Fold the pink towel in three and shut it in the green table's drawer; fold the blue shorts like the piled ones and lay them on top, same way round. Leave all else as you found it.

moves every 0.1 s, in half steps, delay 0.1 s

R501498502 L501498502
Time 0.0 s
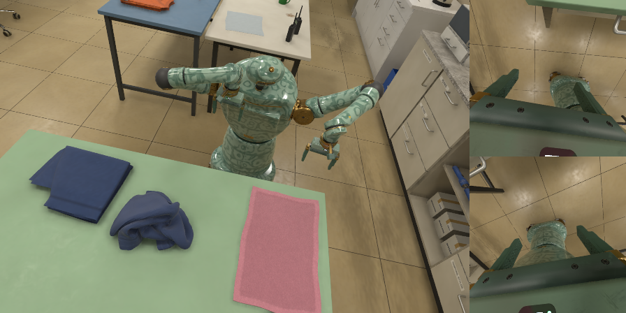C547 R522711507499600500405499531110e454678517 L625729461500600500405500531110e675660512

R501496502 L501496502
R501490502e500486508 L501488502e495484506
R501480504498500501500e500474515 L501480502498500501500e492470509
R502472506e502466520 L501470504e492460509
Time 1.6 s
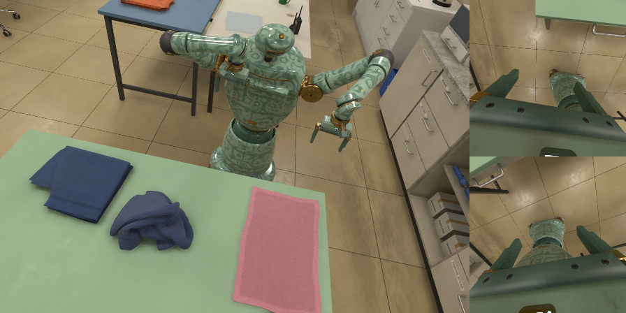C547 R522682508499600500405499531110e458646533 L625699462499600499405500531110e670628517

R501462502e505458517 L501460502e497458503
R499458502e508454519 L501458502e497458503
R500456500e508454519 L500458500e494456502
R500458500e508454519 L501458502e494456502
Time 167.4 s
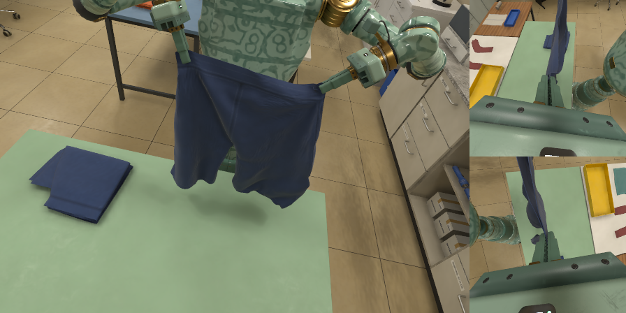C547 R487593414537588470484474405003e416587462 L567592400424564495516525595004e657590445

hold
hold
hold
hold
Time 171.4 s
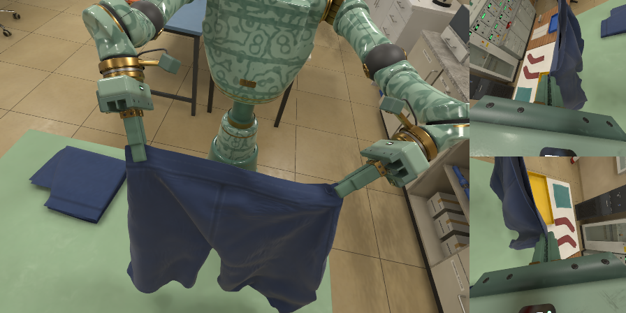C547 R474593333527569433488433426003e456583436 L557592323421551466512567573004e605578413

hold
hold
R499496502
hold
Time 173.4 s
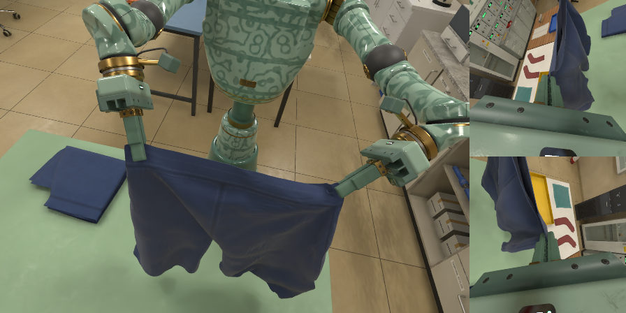C547 R473593333527569433488433427003e456583437 L557592323422551465511567573004e606578413

hold
hold
hold
hold
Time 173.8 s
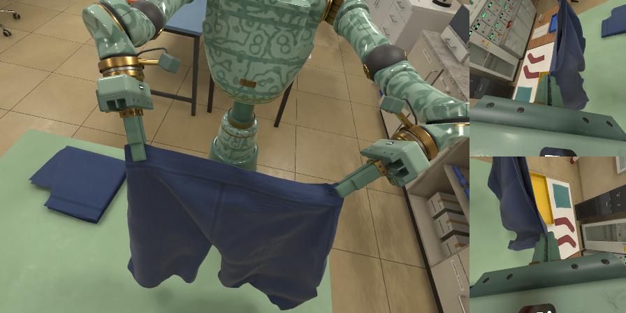C547 R473593333527569433488433427003e456583437 L557592323422551465511567573004e606578413

hold
hold
hold
hold
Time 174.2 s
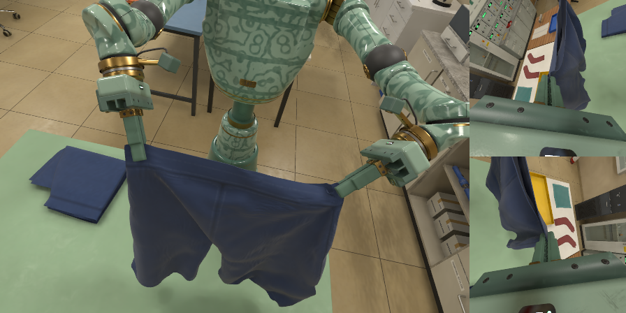C547 R473593333527569433488433427003e456583437 L557592323422551465511567573004e606578413

hold
hold
hold
hold
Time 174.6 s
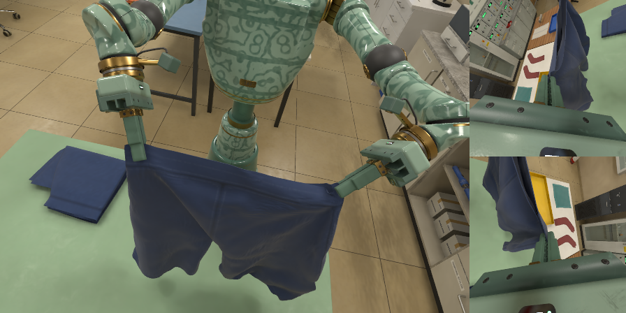C547 R473593333527569433488433427003e456583437 L557592323422551465511567573004e606578413

hold
hold
hold
hold
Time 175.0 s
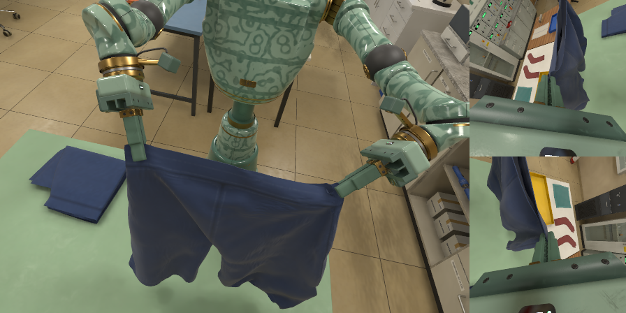C547 R473593333527569433488433427003e456583437 L557592323422551465511567573004e606578413

hold
hold
hold
hold
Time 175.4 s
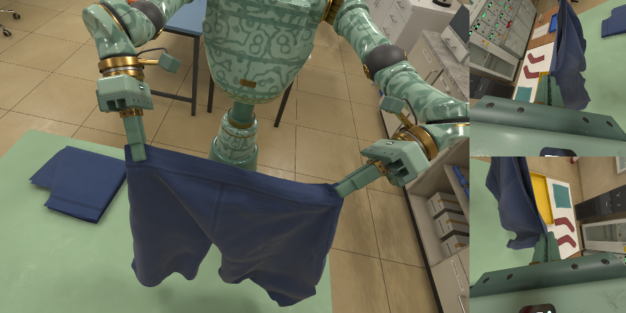C547 R473593333527569433488433427003e456583437 L557592323422551465511567573004e606578413

hold
hold
hold
hold
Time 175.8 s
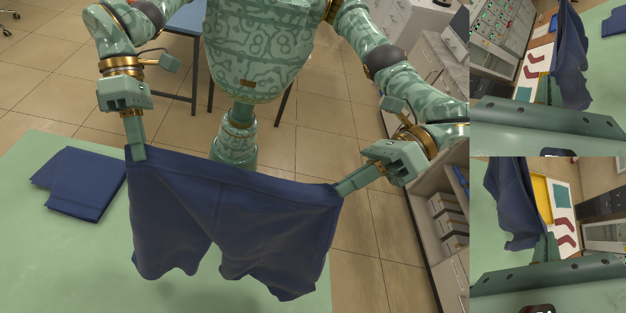C547 R473593333527569433488433427003e456583437 L557592323422551465511567573004e606578413

hold
hold
R501500502 L501502502
R501512502e506518498 L501512502e496518499
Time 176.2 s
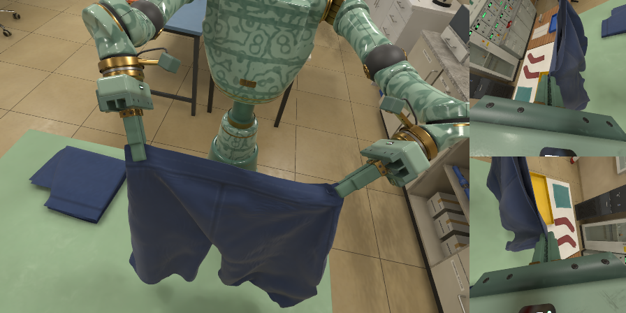C547 R473593333527569433488433427003e456583437 L557592323422551465511567573004e606578413

R501528502e505536496 L501528502e493538498
R500544500e501548498 L499544502e495554497
R498544501e499546498 L498544501e497552497
R501534502e499540498 L500536500500500500500e497542497
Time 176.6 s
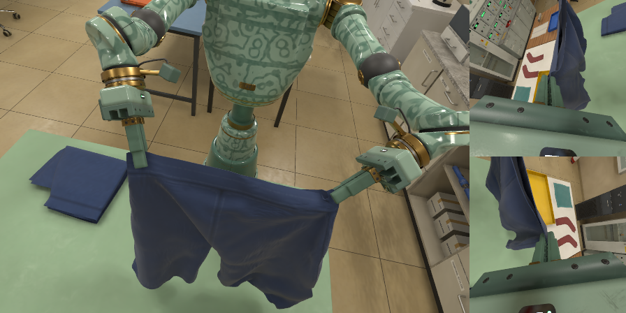C547 R473599333527569433488433427003e457589436 L557598324422551465511567574004e605586413

R501528502e499538496 L501528502e497538497
R501534502e499542496 L501534504e499546496
R501534502e499542496 L501534502e499548498
R501534502e499542496 L500534500e499546498
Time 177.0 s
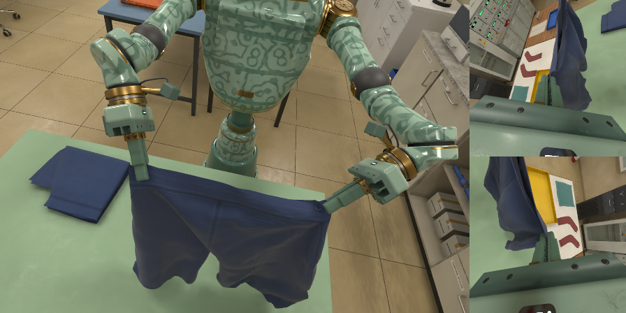C547 R473607333527569433488433427003e457598436 L557606323422552465511567574004e604595413

R499532502e499540496 L499530502e499544496
R499530502e499538496 L501530504e501542496
R501526502e497536497 L501526502e501540496
R501530502e496540495 L501530502e499546496
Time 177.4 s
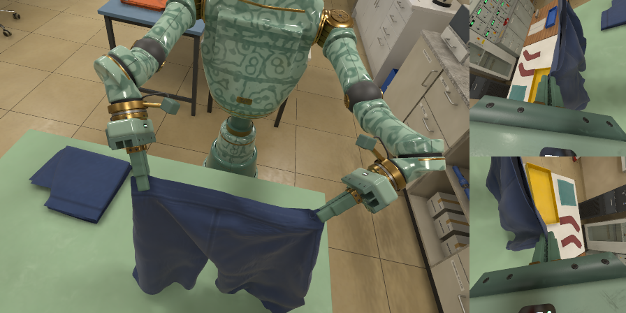C547 R473615332527569433488433427003e457607435 L557614323422552465511567574004e604605412

R501528502e496540495 L501528502e499546496
R499516502e496530495 L501516502e499536496
R499500504
L499496504
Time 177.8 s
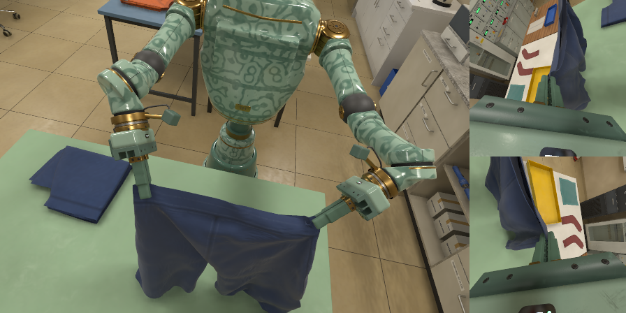C547 R473621332527569433488433427003e456615434 L557620323422552465511567574004e604614411

hold
hold
hold
hold
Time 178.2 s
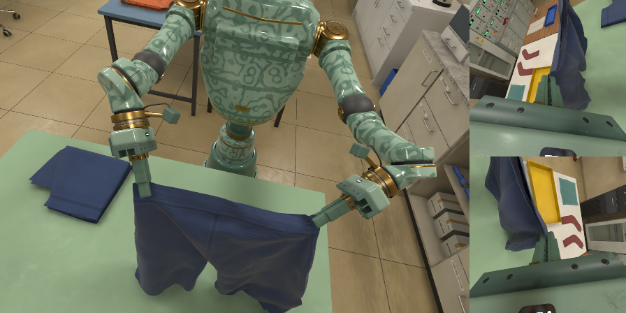C547 R473620333527569433488433427003e456615434 L557619324422552465511567574004e604614411

hold
R501522516 L503522518
R503548530 L503546530
R504560534 L504560536500502500500
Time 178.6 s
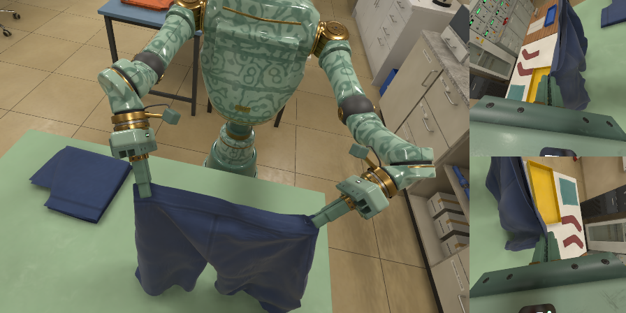C547 R473622334527569433488433427003e455617435 L557621325422552465511567574004e604617412

R504556534499498498500 L502556537
R505554538 L506552540
R507548544 L506548542498500501500
R507544544 L507546544
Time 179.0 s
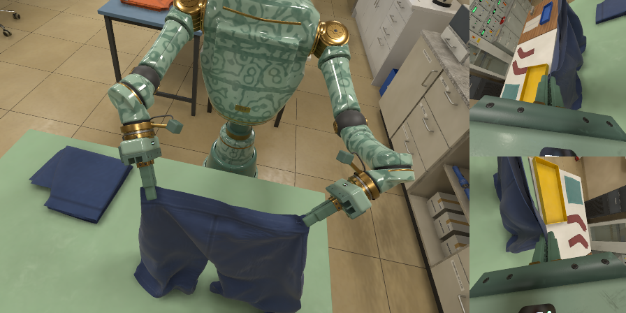C547 R474635341528569433488433427003e450632441 L558634332422552466512567574004e609634418

R507546544 L507546544
R507546544498500501500 L507544544
R506544542 L507544544500502500500
R506544542 L509544543
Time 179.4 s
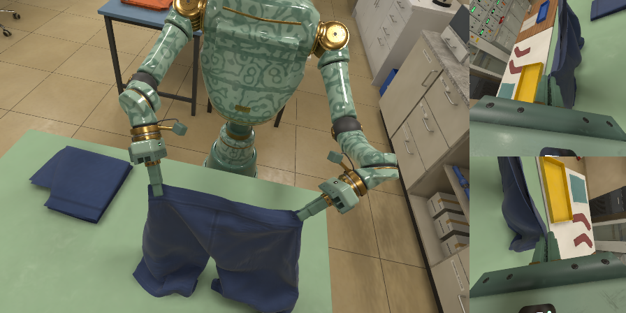C547 R476645351527568432489432427003e446643449 L559644341422551465511567573004e614646426

R506544542e493542540 L507546544
R506544542e495542541 L506546542498500501500
R506544542 L506544542
R507546544 L507544544e507538544
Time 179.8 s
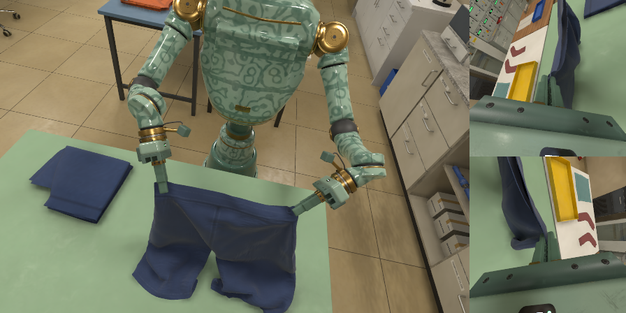C547 R477655359527568432489432427003e444652458 L561654350422551465512568572004e618655435

R507546544 L507544544
R506544542498500499500 L506546542
R506544542497498497500 L508546541498502501500
R507544544 L509544543
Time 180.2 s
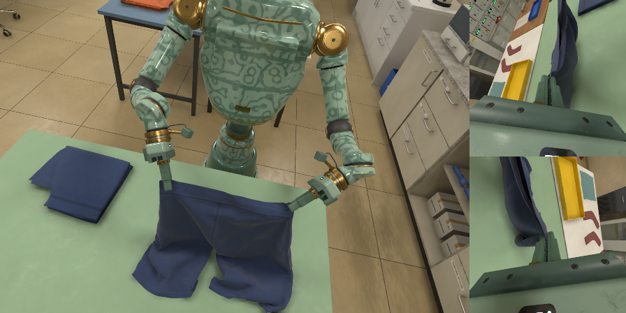C547 R479665369527568432488432428003e442659468 L562664360422551464512568572004e620663445

R507546544499498498500 L507544544
R507546544499498498500 L507546544
R506544542499496498500e500524550 L506546542e498526551
R506544542 L506544542
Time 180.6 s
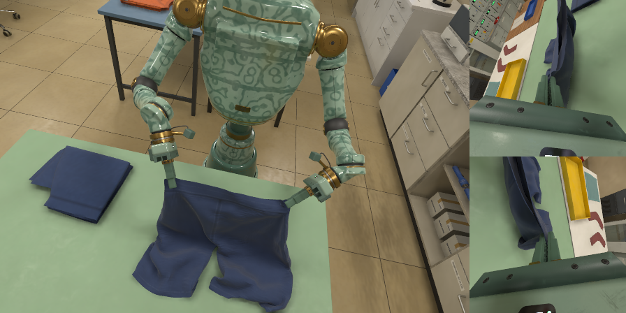C547 R480675378530567431488431428003e441664479 L564674369421551464512569572004e622669455

R506546542499498498500 L506544542
R506546542499498496500 L506544542498500501500
R507544544 L506546542
R507544544498498499500 L507546544
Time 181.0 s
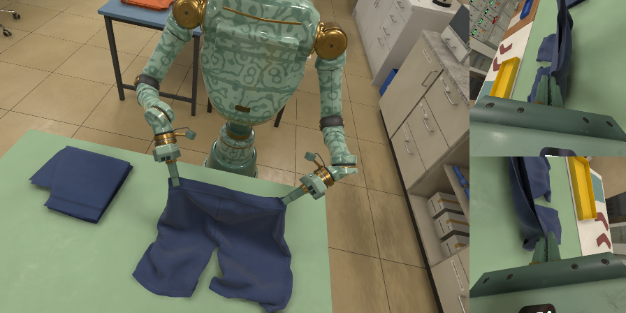C547 R481685387532566432489431428003e441668490 L565684377421550464512569571004e622673466

R507546544498498499500 L507544544e492514552
R507544544499498496500 L507542544498500501500
R507544546499496496500 L507542546
R507542546498496499500e505506553 L507542546498500501500
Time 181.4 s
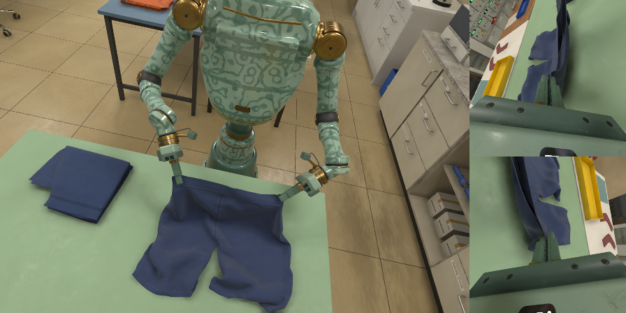C547 R483695396534564431488430429003e440671501 L567694387421550464511570571004e621676478

R508542548498498499500 L507544546
R508544548497498497500 L507544546498500501500
R507544546 L507542546
R507542546498498499500 L507542546498500501500e487502548
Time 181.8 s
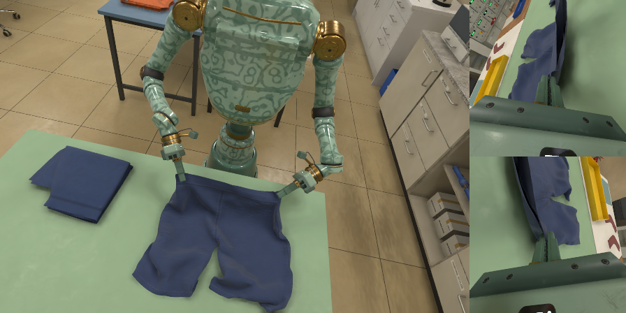C547 R485704406537563431489429430003e441671512 L569703397421549463511571570004e620677489

R508542548498496499500 L507544546e484502546
R508542548497496497500 L507542546498500501500e486498544
R507542546 L507540546e489496541
R506536542498498499500 L506536542498500501500
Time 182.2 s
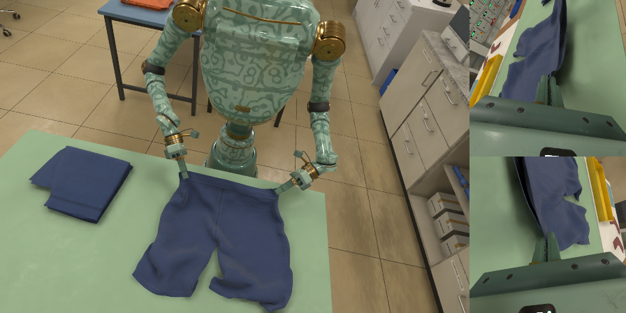C547 R486713416539561431489428431003e441670521 L570713406421548462511572569004e617677499

R505528538498498499500 L507530538
R504524534 L506524534498500501500
R506524534499498498500 L506524534
R506524536498498499500 L506524534
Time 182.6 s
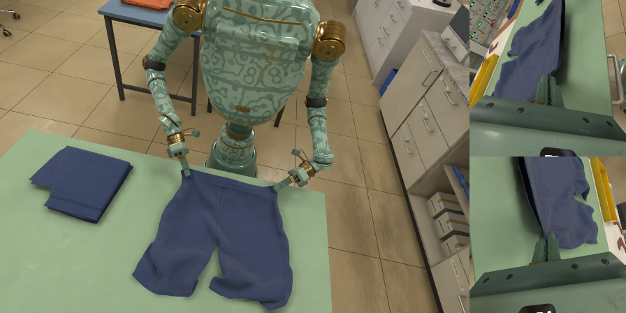C547 R487720424540559430489427432003e441668528 L572719415421547461511573568004e615676506

R504524536 L506524534498500501500
R506524536498498499500 L506524534
R506524534 L506524536498500501500
R504526534498498499500 L506524534
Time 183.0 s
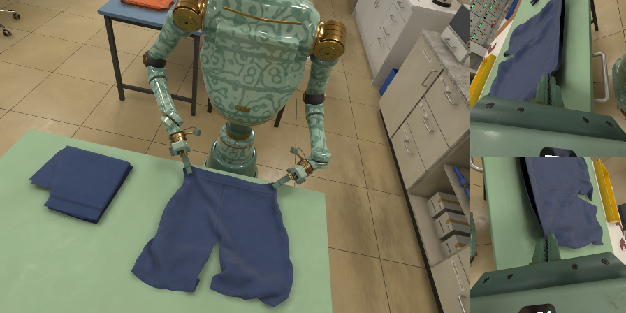C547 R489726432542558430490426433003e440667532 L573725422421547461510574567004e614675512

R505522532 L505524532498500499500e485496521
R504514522 L502514520e487498512
L500504508e495500504
hold
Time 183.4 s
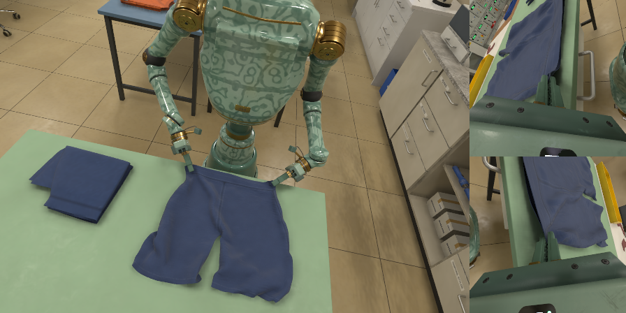C547 R489730438543557430490426434003e440665534 L574730428421546460511575566004e612674516

hold
hold
hold
hold
R499500498
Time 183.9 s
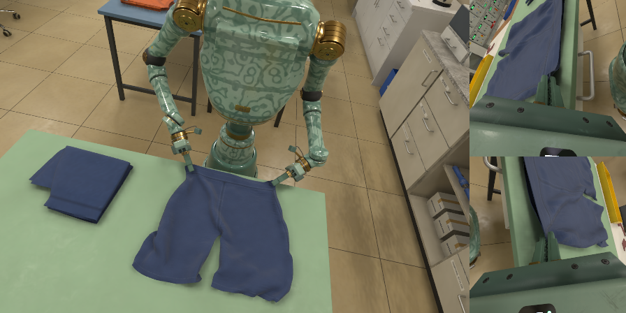C547 R490731438543557430490426434003e440665534 L574730428421547460511574566004e612674516

hold
hold
hold
R501500502500500500519 L500500500500500500519
hold
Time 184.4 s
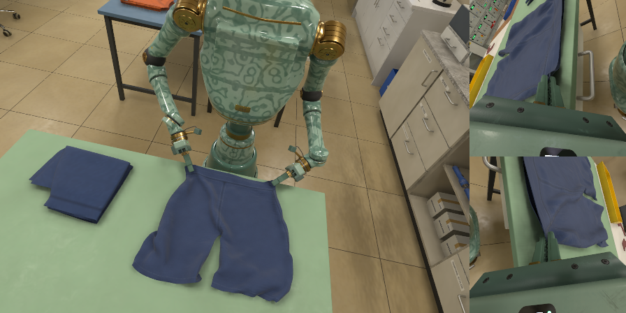C547 R489731438543557430490426434003e440665534 L574730428421547460511574566004e612674516

hold
hold
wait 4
R497494505 L507496504
R492486515 L517488509
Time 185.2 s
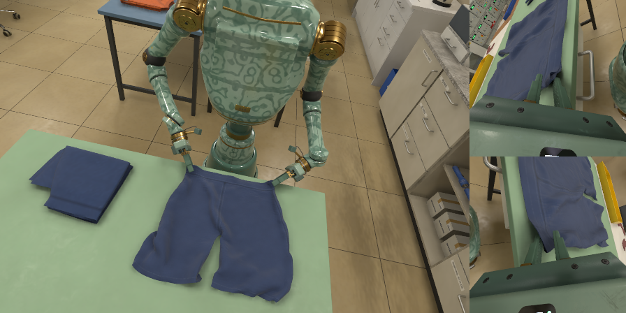C547 R489731438543557430490426434022e440665534 L574730428421547460511574566023e612674516

R486480523 L527482513
R485478525 L529480512
R484478523 L527482515
R484478523 L527482513
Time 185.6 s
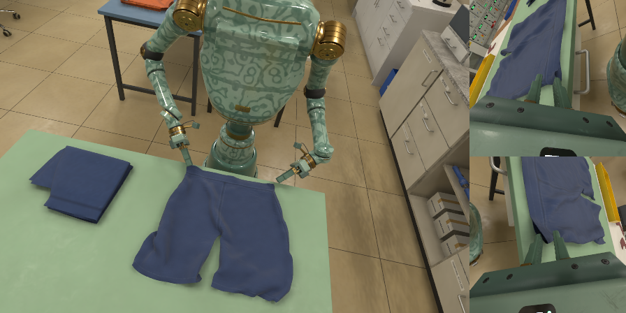C547 R487726443543557430490426434022e437662538 L579726431421547460511575566023e615672519

R486474515501500502503 L521478506506496500503
R488470495504498507500e504494513 L511470495516490497500
R489466483508496512504 L504466486522484496503
R488464481508496512500 L503466482524482495500
